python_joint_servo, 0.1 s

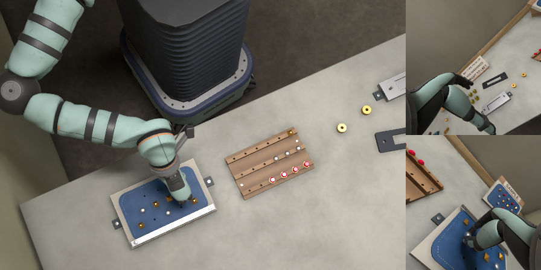R joints 48 75 -50 111 64 -74 86, 529 -323 39, 0 0 -100, 99 -16 0, 3, tips 15 28 105, 13 48 106, 6 38 53. L joints 77 82 -37 118 111 -107 88, 494 265 295, 0 0 -100, -100 0 0, 81, tips 13 10 103, 18 -89 104, 3 -90 105. Torso joints 220. Base. Camera 702 -375 1265, -21 13 -97, 54 84 0
right.servo_j([0.843, 1.305, -0.875, 1.937, 1.122, -1.292, 1.504])
right.gripper.move(0.003)
right.move_thumb(0.015, 0.028, 0.105)
right.move_index(0.013, 0.048, 0.106)
right.move_middle(0.006, 0.038, 0.053)
left.servo_j([1.344, 1.427, -0.651, 2.058, 1.946, -1.868, 1.536])
left.gripper.move(0.081)
left.move_thumb(0.013, 0.010, 0.103)
left.move_index(0.018, -0.089, 0.104)
left.move_middle(0.003, -0.090, 0.105)
torso.move(0.220)
base.move(0.000, 0.000, 0.000)

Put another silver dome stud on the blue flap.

right.servo_j([0.835, 1.299, -0.877, 1.932, 1.108, -1.284, 1.504])
right.gripper.move(0.000)
right.move_thumb(0.016, 0.038, 0.101)
right.move_index(0.015, 0.037, 0.102)
right.move_middle(0.006, 0.037, 0.053)
left.servo_j([1.345, 1.426, -0.651, 2.057, 1.946, -1.868, 1.536])
